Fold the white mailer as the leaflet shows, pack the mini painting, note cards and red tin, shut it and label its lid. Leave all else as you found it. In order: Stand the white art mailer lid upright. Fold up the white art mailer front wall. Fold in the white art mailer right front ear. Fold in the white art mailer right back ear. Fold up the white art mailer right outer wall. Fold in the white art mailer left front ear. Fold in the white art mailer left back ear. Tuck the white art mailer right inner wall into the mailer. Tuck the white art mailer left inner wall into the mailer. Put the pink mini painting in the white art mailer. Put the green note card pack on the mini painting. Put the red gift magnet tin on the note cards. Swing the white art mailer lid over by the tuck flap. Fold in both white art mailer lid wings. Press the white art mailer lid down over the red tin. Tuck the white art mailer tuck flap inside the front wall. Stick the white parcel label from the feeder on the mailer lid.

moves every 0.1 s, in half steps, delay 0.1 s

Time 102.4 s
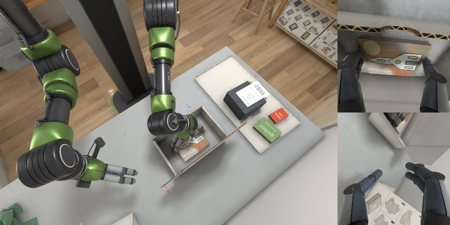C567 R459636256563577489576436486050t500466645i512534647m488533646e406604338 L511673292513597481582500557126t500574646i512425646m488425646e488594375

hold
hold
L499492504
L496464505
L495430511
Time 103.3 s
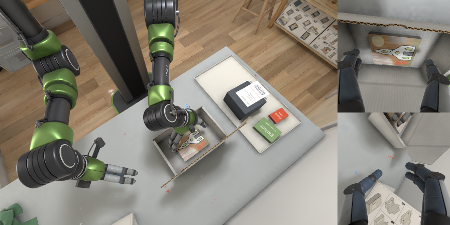C567 R459636256563577489576436486050t500466645i512534647m488533646e406604338 L510660293513597481582501557126t500579643i512421644m488421644e488597380

L595452547504502499500i500504502m500504502
L612464551504504499500t500495501i500505501m500503501
L620470555504506499500t500496501i500503501m500504501
L621470558504506501500t500492503i500507502m500507502
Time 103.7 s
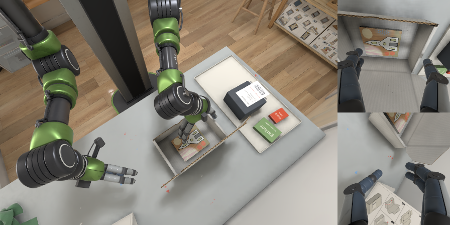C567 R459636256563577489576436486050t500466645i512534647m488533646e406604338 L521650300513598483583499556126t500575645i512427646m488426646e491599386

L621470560504508501500t500496500i500502500m500504500
L621470558504508501500t500495501i500504501m500504501
L619470557t500499499i500502499m500502499
L618470553502506499500t500497499i500503499m500504499
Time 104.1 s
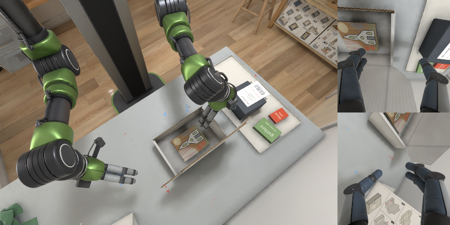C567 R459636257563577489576436486050t500466645i512534647m488533646e406604338 L540646309511598484585499553119t500568646i512432647m488432647e496601391

L615470544
L613470533501502496500t500497500i500504500m500504500
L611470520499498496500t500496500i500505500m500505500
L610472507499494496500t500496500i500505500m500506500
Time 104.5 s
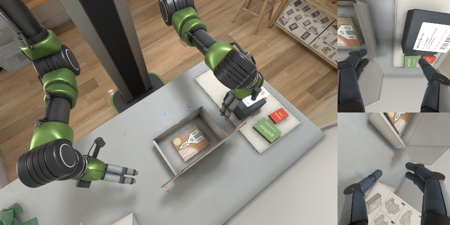C567 R459636257563577489576436486050t500466645i512534647m488533646e406604338 L558641316510598485586499550112t500565646i512436647m488436646e501601393

L608474490497490497500t500496500i500504500
L607480471497488497500t500496500i500505500m500505500
L607494450496486499500t500496500i500505500m500506500
L603510433496484499500t500496500i500505500m500506500
